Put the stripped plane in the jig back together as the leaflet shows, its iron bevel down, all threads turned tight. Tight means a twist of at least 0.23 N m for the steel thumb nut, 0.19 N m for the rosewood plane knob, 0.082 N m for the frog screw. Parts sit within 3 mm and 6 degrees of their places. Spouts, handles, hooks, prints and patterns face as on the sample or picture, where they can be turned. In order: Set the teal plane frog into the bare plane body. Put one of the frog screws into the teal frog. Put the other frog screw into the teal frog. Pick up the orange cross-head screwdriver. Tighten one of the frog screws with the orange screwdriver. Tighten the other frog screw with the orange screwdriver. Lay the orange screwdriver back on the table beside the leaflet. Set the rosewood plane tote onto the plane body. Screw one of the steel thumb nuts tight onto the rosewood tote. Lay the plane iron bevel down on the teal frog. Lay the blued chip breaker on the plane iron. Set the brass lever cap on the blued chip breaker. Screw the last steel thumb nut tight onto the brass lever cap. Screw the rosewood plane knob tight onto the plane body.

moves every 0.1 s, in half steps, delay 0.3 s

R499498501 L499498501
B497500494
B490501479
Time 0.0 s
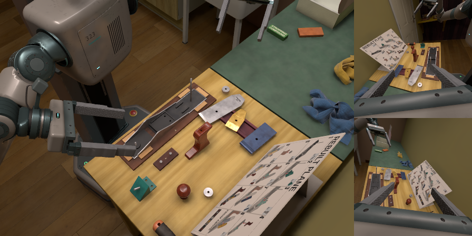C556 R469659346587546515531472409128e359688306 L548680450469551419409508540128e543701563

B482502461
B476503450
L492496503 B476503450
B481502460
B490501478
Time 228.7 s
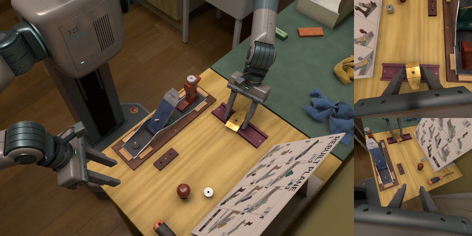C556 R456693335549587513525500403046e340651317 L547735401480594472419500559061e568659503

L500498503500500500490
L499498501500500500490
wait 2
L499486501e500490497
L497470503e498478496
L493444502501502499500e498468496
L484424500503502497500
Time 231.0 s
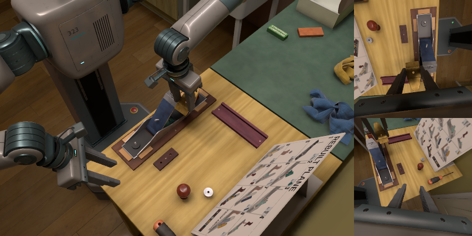C556 R456694335549587513525500403046e340651317 L500700396513599511427502568047e546619452

L435576495513504488500
L456562498509504492500
L473542500505502494500
L487520502
hold
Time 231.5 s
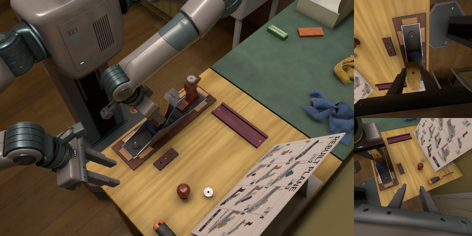C556 R456694334549586513525500403046e340651317 L479713393528592527430500572047e523622424

hold
L500498503
hold
hold
hold
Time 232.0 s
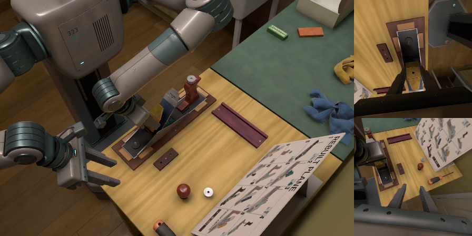C556 R456693335549586513525500403046e340651317 L475719393531591529431501572047e519626419

hold
L502496504
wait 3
L500498503
hold
hold
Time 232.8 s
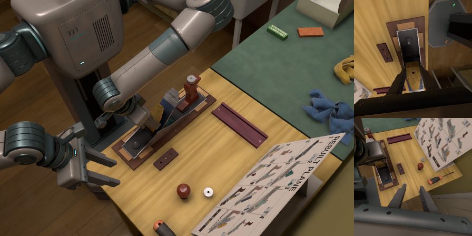C556 R456693335549586513525500403046e340651317 L475719393531591529431500572047e519626419

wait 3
L500500503501500499500
L502504504504500498500
L503508505
L503510505503500497500
L505510507
L505508510
L508506509500500500500
L508506509
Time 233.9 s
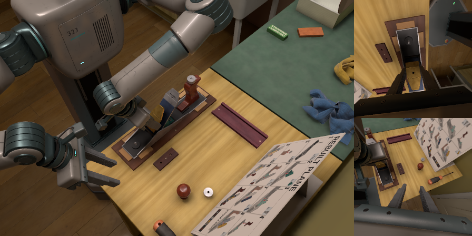C556 R456694335549586513525500403046e340651317 L476721393531590530431500572047e519627418

L508508509
L506508511
L506506508
L506506508
L506506508
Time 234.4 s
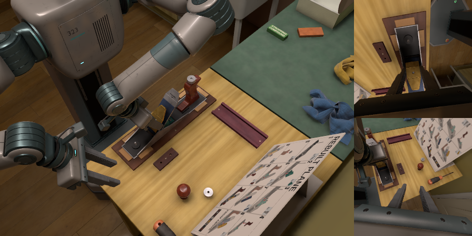C556 R456693335549586513525500403046e340651317 L477723395532590531431500572047e520629418

L506506511
L500498503
L499496501
hold
hold
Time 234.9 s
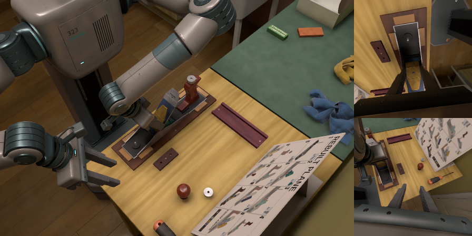C556 R456693335549586513525500403046e340651317 L478725396532590530431500572047e521629419

hold
hold
L500498503500500500511
hold
hold
hold
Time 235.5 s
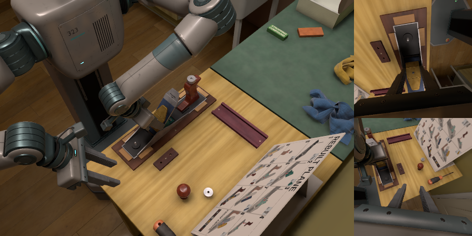C556 R456693335549586513525500403046e340651317 L478725396532590531431500572047e521629419

L497488500
L493476496
L485452490499500501500
R502498504 L482432487496498502500
R509502505499498501500 L496410496495496503500
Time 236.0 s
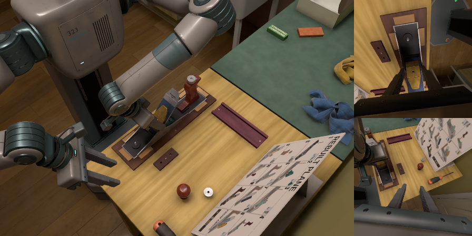C556 R456694335549586513525500403046e340651317 L478724396532590531431500572058e521629419

R522508506496496504500 L516400512490494505500
R544520504495490509500 L543406533484490509500
R567530506492486515500 L564422551477488514500
R588540509490480518500 L582446565473484519500e612470645
R601546510487478521500 L592466571470482519500e619490664
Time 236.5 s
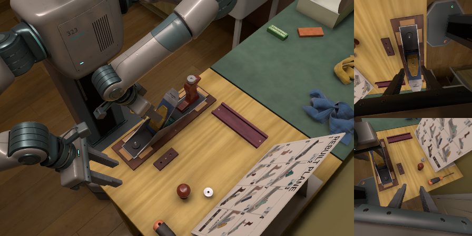C556 R458695335547587512527499404046e343651316 L478707395529592528429501570058e521620424

R607550509486476522500 L595480574469480520500e615510680
R608552508486476522500 L595482574467480519500
R607552506486476522500 L594482572466480520500
R607550506487478521500 L595482574466482520500
R607550506486478522500 L596482572467482519500
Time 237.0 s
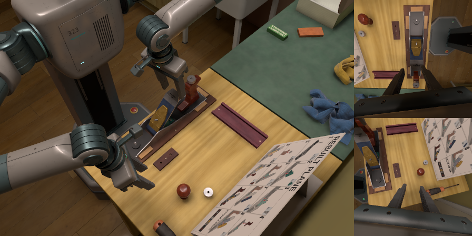C556 R479705336531594512542497409046e371649311 L497697409513599508420506560058e545614456

R609550506486476522500e661502544 L598482574469480520500e535574716
R608550505484476521500 L596480572469480520500e514580716
R604552504486476519500 L596480572467480519500e494586709
R587558502488480516500 L595478571467480519500e476592695
R567560500491486513500 L595480568467480519500e461590677
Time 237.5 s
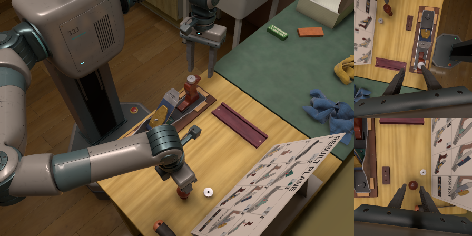C556 R503717337512599507559498419046e407650316 L519693424498599483411506546058e562627504

R541552499493492507500 L586492563471482517500
R521538497 L573506554474486514500
R507522498497498500500 L550518537484490509500
R500508497499498499500 L530520521490494505500
L512516508496496502500
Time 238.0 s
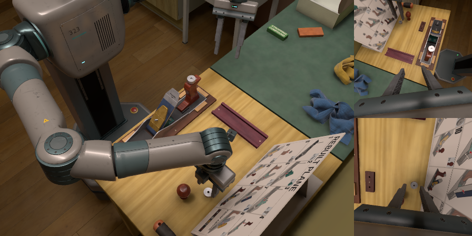C556 R520729338500600501568501427046e434654329 L540690440487590458405501531058e556646548

hold
hold
hold
hold
hold
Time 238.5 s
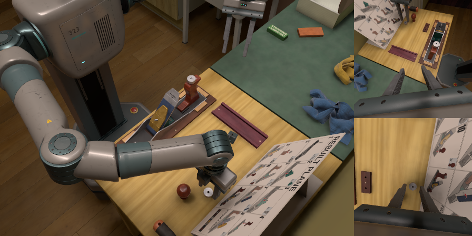C556 R520731337500600500569500428046e436656329 L546694443486586451404500527058e551654559

L494496498
R496498499 L493496496
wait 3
R497504500
R496512499
R496524499
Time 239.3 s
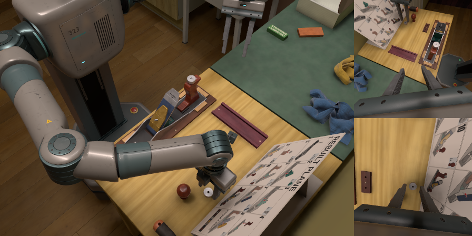C556 R520731337500600500569500428046e435656329 L545694443486586452404500527058e551654559

R494532498
R494530500
R497522500
R497512500
R497504500
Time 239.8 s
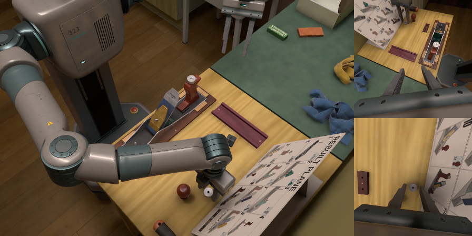C556 R520736337500600500569500428046e435658329 L545694443486586452404500527058e551654559

hold
R497498500500500500460
R497498500500500500460
R497498500500500500469
hold
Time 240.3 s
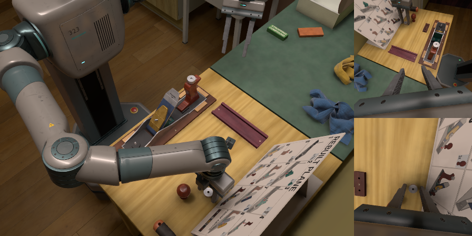C556 R520738337500600500569500428045e435660329 L545694443486586452404500527058e551654559

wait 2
R497486500
R495472503501500499500
R485454516504496493500
R469446534508492485500
R450450557511484478500
R432462576517480472500
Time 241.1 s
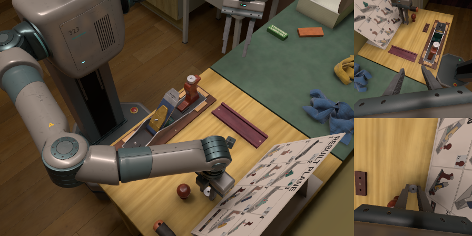C556 R520736337500600500569500428026e435659329 L545694443486586452404500527058e551654559

R423470590521476468500
R420472593522474466500
R421470595522474466500e386524460
R421470595522474466500
R419470597522474466500
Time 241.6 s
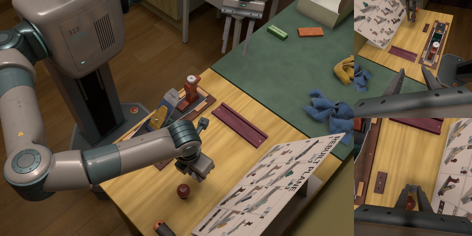C556 R509727349517598509576493436026e416657319 L545694443486586452404500527058e551654559

R419470597522474466500
R418468596522474466500
R419472594522474466500e396540491
R424484588521476468500
R434500578517478472500
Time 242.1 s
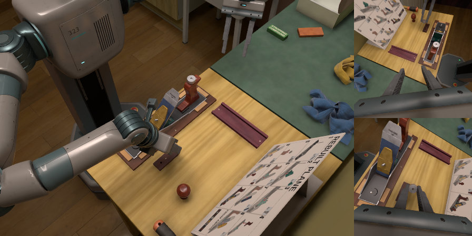C556 R492721370538588529584480450026e391663312 L545694443486586452404500527058e551654559

R451514555513484479500
R469520534508490488500
R485516516
R493508507501498499500
hold
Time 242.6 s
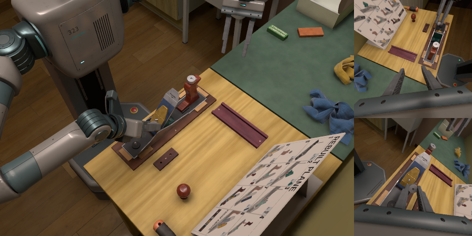C556 R477719388550573547586466461026e372672311 L545694443486586452404500527058e551653559

hold
hold
hold
hold
hold
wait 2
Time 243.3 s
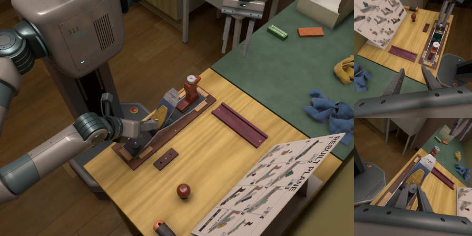C556 R475721390551571549586465462026e370675311 L545694443486586452404500527058e551653559

R497498503
R499498507
R499496510
R502496513499500499500
R502494513
R501494514
R501496514
R502500513
R505506510
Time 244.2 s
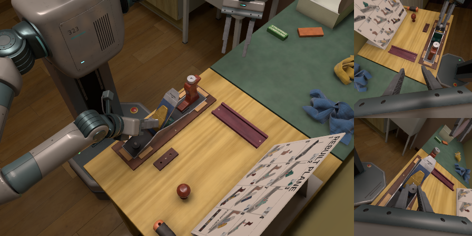C556 R476720392551571549585464462026e372675311 L545694443486586452404500527058e551653559

R505508507
R505508507
R505508507
R505508507
R505508507
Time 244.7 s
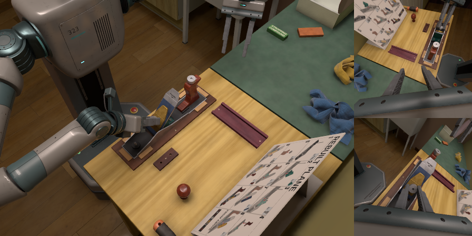C556 R477721394551571549585464462026e374676311 L545694443486586452404500527058e551653559

R497498500
hold
hold
hold
hold
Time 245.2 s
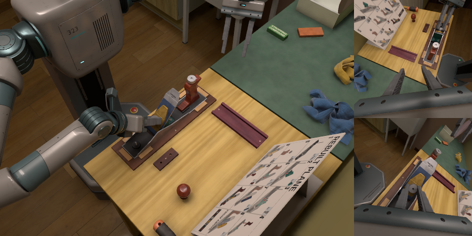C556 R478722395551571549585464462026e376677311 L545694443486586452404500527058e551653558

hold
R496498499521526519500
R494500500541554539500
R494500500558578555500
R494500500565588563500e497512500
R494498500568594565500
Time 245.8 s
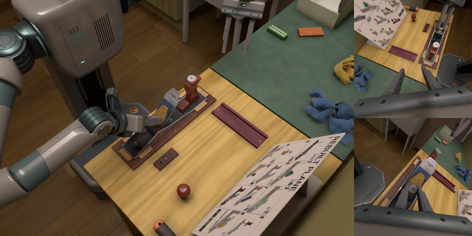C556 R478722395551571549585467458026e376677311 L545694443486586452404500527058e551653559

R494498500569594567500
R494498500570594565500e497512503
R496498502570594565500
R496498502570596565500
R496498502570596565500
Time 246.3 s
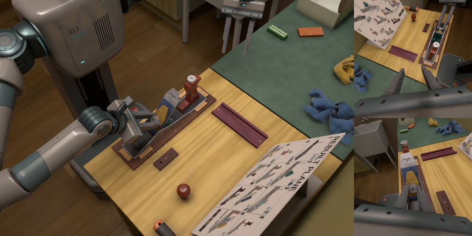C556 R478722396551571549539531413026e375680312 L545694443486586452404500527058e551653559

R496498502570596565500e500512503
R496498502570594565500
R499498501570594565500
R499498501569594564500
R499498501566590561500e504510504
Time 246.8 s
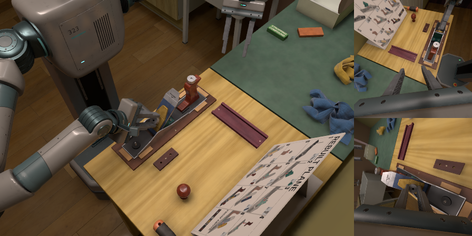C556 R478722396551571549453570447026e376683313 L545694443486586452404500527058e551653559

R497498500558580555500
R497498500538554536500
R497498500519526517500
hold
hold
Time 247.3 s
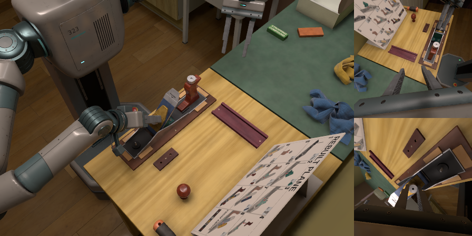C556 R478722396551571549414542529026e376686313 L545694443486586452404500527058e551653559

hold
R496500502479474481511
R496500502459444461500
R496498502443420444500
R497498500435410437500e500486497
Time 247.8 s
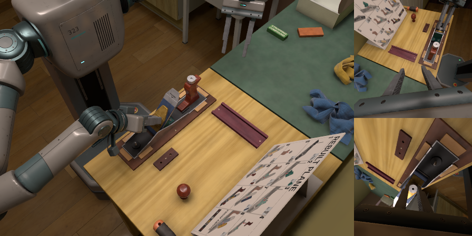C556 R478721396551571549415532542026e376686313 L545694443486586452404500527058e551653559

R496500499432408435500
R496500499431406433500
R496500499431404433500e497486497
R499498499431404433500
R499500499431404433500
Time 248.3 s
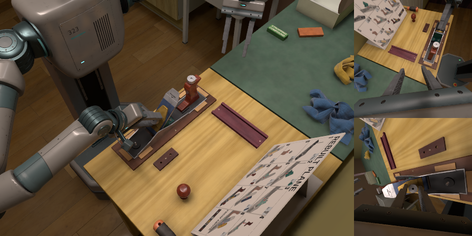C556 R478722396551571549431567475037e376684313 L545694443486586452404500527058e551654559

R499502499431406433500e501484499
R499500499431406433500
R499498499431406433500
R499498499431404433500
R499498499431404433500
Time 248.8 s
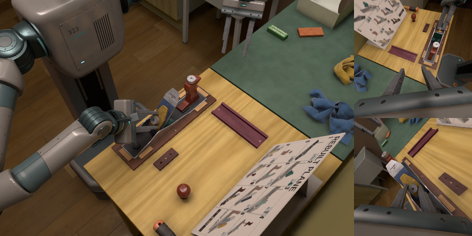C556 R478722396551571549509552415037e375682312 L545694443486586452404500527058e551653559

R499498499430404435500e503482497
R499498499430406435500
R500498500430406435500
R499498501432404435500
R499496501432404435500e504482498
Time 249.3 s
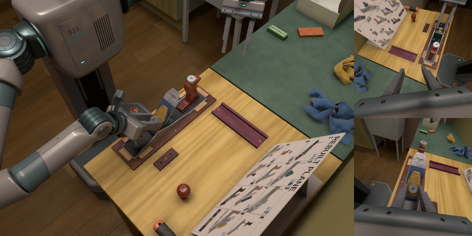C556 R478722395551570549578485440037e375679312 L545694443486586452404500527058e551653559

R500496500432404435500
R499498501431406433500
R499498501431406433500
R497498503431406433500e504482498
R497496500430406435500
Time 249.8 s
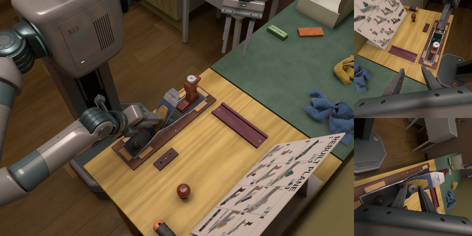C556 R478722395551570549570433524037e376675311 L545694443486586452404500527058e551653559

R496498502434410439500
R497496503442420445500
R497498503461446463500
R499498501485478484463
R499498499515520513500
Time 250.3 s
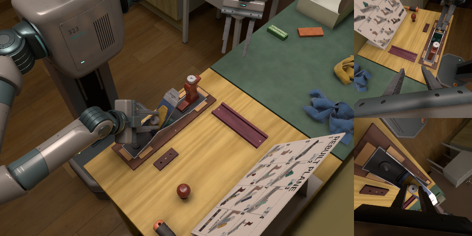C556 R478722395552570549502442582037e376671311 L545694443486586452404500527058e551653559

R499500499539554537500
R499498499556578555500e500510500
R499500499565590563500
R497500497568594565500e497508500
R497500497569596567500
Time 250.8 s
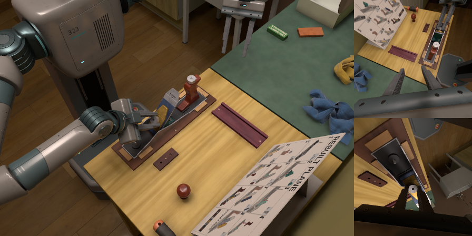C556 R478722396551571549482453586028e377672311 L545694443486586452404500527058e551653559

R496500499569596567500
R496500499569596567500
R496500499569594567500e499514501
R496500499568594565500
R496500499569594567500
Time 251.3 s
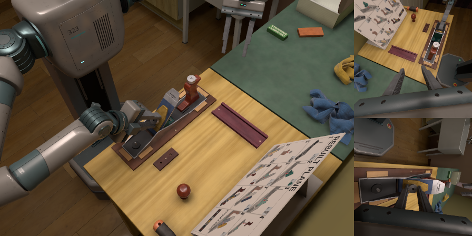C556 R478722396551571549562430536028e376675311 L545694443486586452404500527058e551653559

R496500502570594565500e500510503
R496500502570596565500
R496500502570594565500
R496500502570594565500
R496500502570594565500
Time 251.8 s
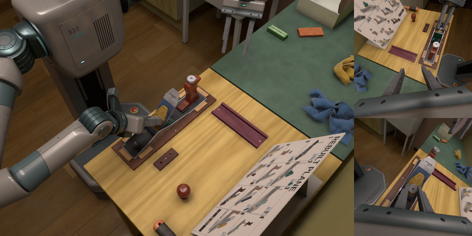C556 R478722395551571549585468457028e376678312 L545694443486586452404500527058e551653559

R496498502570596565500e502512504
R496498502570596565500
R497498503570596565500
R497498503569594564500
R497498503569594564500e500514503
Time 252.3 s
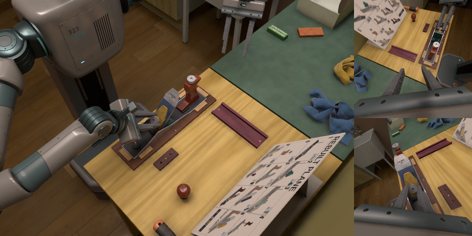C556 R478722396551571549530538413028e376681312 L545694443486586452404500527058e551653559

R497498503569596564500
R497498503570596565500
R499498501569594564500
R499498501566590561500e500514503
R499498501560582556500
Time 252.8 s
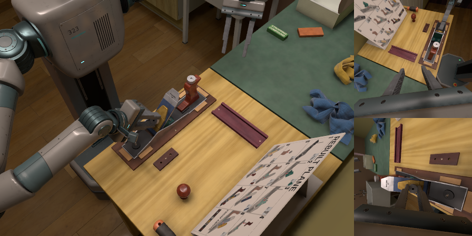C556 R478722396551571549439570462028e376684313 L545694443486586452404500527058e551653559

R499498501541556539500
hold
hold
hold
hold
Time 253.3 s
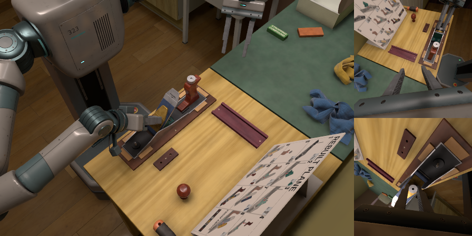C556 R478722396551571549415534539028e376687313 L545694443486586452404500527058e551653559

R496498502480472480510
R496500502459444458500
R496500502441420443500e496486496
R497500500435410437500
R497498500432406435500
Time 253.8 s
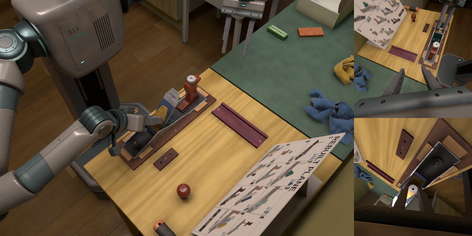C556 R478722396551571549414539533038e376687313 L545694443486586452404500527058e551653559

R497500500431406433500
R496500499431406433500e497484497
R496500499431404433500
R497498497430404435500
R499500499430404435500
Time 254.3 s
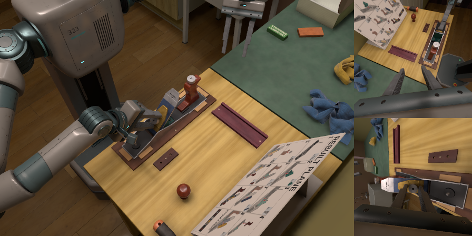C556 R478722396551570549442571459038e376684313 L545694443486586452404500527058e551653559

R499500499431406433500e500484497
R499500499431406433500
R499498499431404433500
R499498499432404435500
R499498499432404435500e500484497
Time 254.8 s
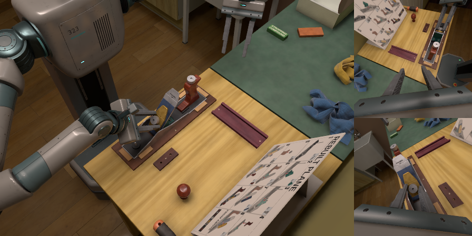C556 R478722396551571549534535413038e376681312 L545694443486586452404500527058e551653559

R500498500431406433500
R500498500431406433500
R499498501430406435500
R500496500430404435500e505482497
R499496501430404435500
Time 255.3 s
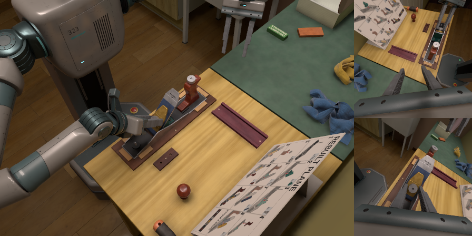C556 R478722395551570549585465461038e375678312 L545694443486586452404500527058e551653559

R499498501431404433500
R499498501431404433500e504482498
R497496500431406433500
R497496500431406436500
R497498503434410439500
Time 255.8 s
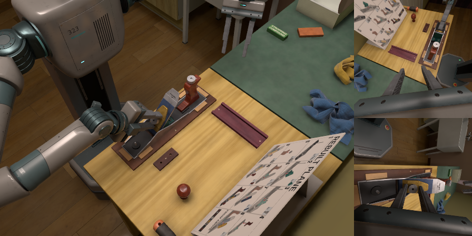C556 R478722396551571549552429548038e376675311 L545694443486586452404500527058e551653559

R497498503440418444500
R499498501459444461500e506488500
R497498500483478483462
R497498500515520513500
R497500500541554539500
